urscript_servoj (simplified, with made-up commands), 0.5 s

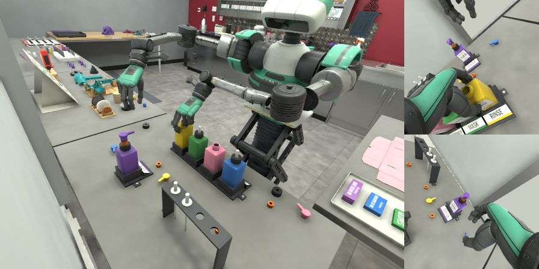R joints 113 62 -108 89 101 -51 -4, 586 -286 234, -1 1 -100, 88 48 0, 43, tips 15 18 124, 24 75 125, 7 76 125, -10 40 66, -21 39 59. L joints 85 -4 -93 89 42 -90 94, 432 -175 128, 1 0 -100, -100 2 -1, 53, tips 15 -13 125, 23 -81 125, 6 -81 125, -10 -43 55, -22 -42 50. Torso joints 270. Base. Camera 901 392 561, -61 -59 -53, -73 68 8
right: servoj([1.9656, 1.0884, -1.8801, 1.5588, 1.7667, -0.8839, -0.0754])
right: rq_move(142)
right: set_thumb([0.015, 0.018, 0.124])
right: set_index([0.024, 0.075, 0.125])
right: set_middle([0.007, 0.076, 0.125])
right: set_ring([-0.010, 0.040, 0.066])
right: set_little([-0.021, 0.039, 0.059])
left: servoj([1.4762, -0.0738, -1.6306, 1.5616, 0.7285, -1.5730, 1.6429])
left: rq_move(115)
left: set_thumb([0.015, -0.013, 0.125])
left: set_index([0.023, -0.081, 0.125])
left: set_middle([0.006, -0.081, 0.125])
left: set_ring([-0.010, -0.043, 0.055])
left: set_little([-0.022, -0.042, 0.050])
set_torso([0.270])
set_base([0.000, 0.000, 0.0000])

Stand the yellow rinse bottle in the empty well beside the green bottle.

right: servoj([1.9634, 1.0879, -1.8810, 1.5582, 1.7665, -0.8817, -0.0756])
right: rq_move(141)
right: set_thumb([0.014, 0.017, 0.125])
right: set_little([-0.021, 0.039, 0.060])
left: servoj([1.4385, -0.0765, -1.6399, 1.5460, 0.6921, -1.5604, 1.6416])
left: rq_move(155)
left: set_thumb([0.017, -0.035, 0.121])
left: set_index([0.022, -0.070, 0.124])
left: set_middle([0.006, -0.069, 0.123])
left: set_ring([-0.011, -0.043, 0.055])
left: set_little([-0.021, -0.041, 0.051])
set_torso([0.271])
set_base([0.000, 0.000, -0.0001])
